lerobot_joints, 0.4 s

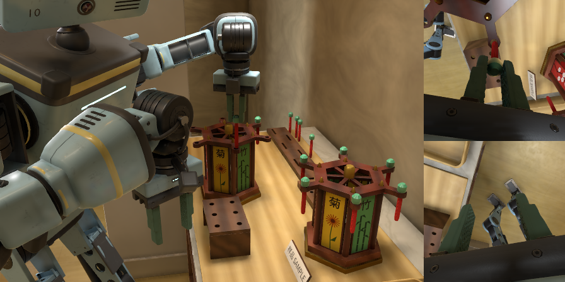R joints 109 50 -76 121 96 -102 99, 411 -218 266, 0 0 -100, -48 -88 0, 52. L joints 126 55 -87 124 -74 98 -17, 385 231 307, -1 0 -100, 100 5 -1, 18. Torso joints 452. Base. Camera 692 -734 683, -34 85 -40, 93 35 -3
{"right_j1.pos": 109.3, "right_j2.pos": 50.5, "right_j3.pos": -75.6, "right_j4.pos": 120.6, "right_j5.pos": 95.7, "right_j6.pos": -102.0, "right_j7.pos": 99.1, "right_grip.pos": 47, "left_j1.pos": 126.3, "left_j2.pos": 54.9, "left_j3.pos": -87.3, "left_j4.pos": 123.9, "left_j5.pos": -73.7, "left_j6.pos": 97.6, "left_j7.pos": -17.1, "left_grip.pos": 16, "t1.pos": 451.5, "forward.pos": 0.0, "left.pos": 0.0, "turn_left.pos": 0.0}

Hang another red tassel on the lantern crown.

{"right_j1.pos": 109.3, "right_j2.pos": 50.5, "right_j3.pos": -75.6, "right_j4.pos": 120.6, "right_j5.pos": 95.7, "right_j6.pos": -102.0, "right_j7.pos": 99.1, "right_grip.pos": 47, "left_j1.pos": 121.5, "left_j2.pos": 55.9, "left_j3.pos": -89.3, "left_j4.pos": 126.1, "left_j5.pos": -79.3, "left_j6.pos": 94.0, "left_j7.pos": -16.8, "left_grip.pos": 12, "t1.pos": 451.5, "forward.pos": 0.0, "left.pos": 0.0, "turn_left.pos": 0.0}
